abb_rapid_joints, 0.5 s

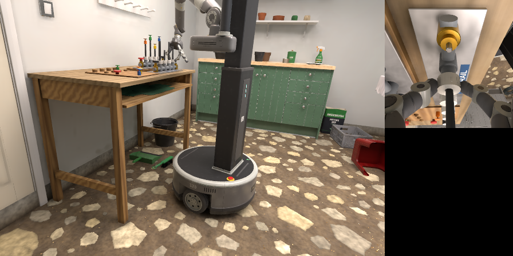R joints 10 51 -32 91 16 92 83, 529 -192 930, -13 49 -86, -98 -17 5, 31, tips 0 -28 175, 30 110 169, 0 26 177, -30 110 169. Torso joints 802. Base. Camera -606 1357 999, 48 -81 -32, -85 -52 5
MoveAbsJ [10.4,50.5,-32.0,91.3,15.7,92.2,83.1], vmax, fine, tool0;
g_MoveTo 30.8;
Set_thumb [0.0,-28.2,174.8];
Set_index [30.3,110.2,168.8];
Set_middle [0.0,25.9,177.4];
Set_ring [-30.3,110.2,168.8];
Set_torso [801.9];
Set_base [0.0,0.0,0.0];

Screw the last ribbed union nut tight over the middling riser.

MoveAbsJ [2.6,43.3,-43.5,114.6,51.1,74.7,109.3], vmax, fine, tool0;
g_MoveTo 15.7;
Set_thumb [0.0,-12.1,169.9];
Set_index [30.3,104.6,172.4];
Set_middle [0.0,-2.1,166.5];
Set_ring [-30.3,104.6,172.4];
Set_base [0.2,0.0,0.0];
